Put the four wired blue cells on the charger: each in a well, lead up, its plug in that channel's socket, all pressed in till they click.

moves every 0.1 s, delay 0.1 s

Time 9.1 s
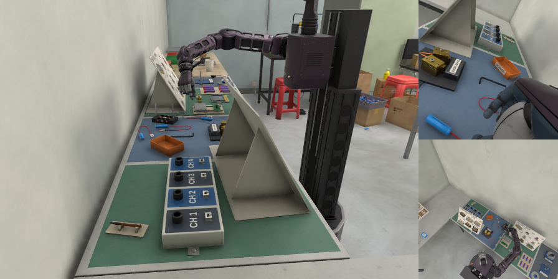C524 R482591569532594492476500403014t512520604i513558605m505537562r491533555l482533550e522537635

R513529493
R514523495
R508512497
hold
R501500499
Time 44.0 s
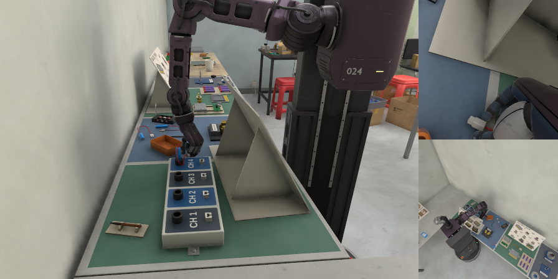C524 R482608471463592510584538462006t512526605i513552606m505537562r492533556l482533550e489493479

Rt500505500i501494500
Rt501505498i501493497r500500499
Rt501511496i502488495m500500498r500500498l500500498
R501497499t501514495i502486494m500500497r500500497
R501486497t501507499i501495499
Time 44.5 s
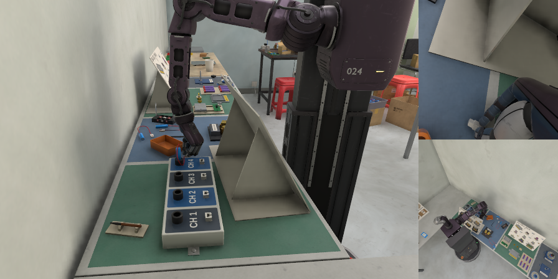C524 R482608471463592510584538462000t513533603i515541603m505537561r492533554l482533549e489493479

R502472493500500499500i501497500m500500497r500500498l500500498
R503460483500496496500t501505499i501495499m500500497r500500498
R505456473500490493500t501507497i501493497l500500498
R504467474500486491500t502509497i501491496m500500498r500501498l500501498
R502485485t502510496i501489495m500500498
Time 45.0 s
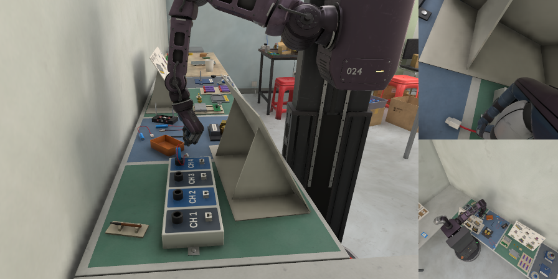C524 R484592464468595508589532469000t511534604i515541605m505537557r492533551l482533546e492479475

R500496495500496497500t503511496i502489495m500500498r500501498l500501498
Rt503513495i502488494m500500498r500501498
Rt502508497i501493497m500500498r500501498l500501498
Rt502501500i500499500m500501498
Rm500501500l501500500
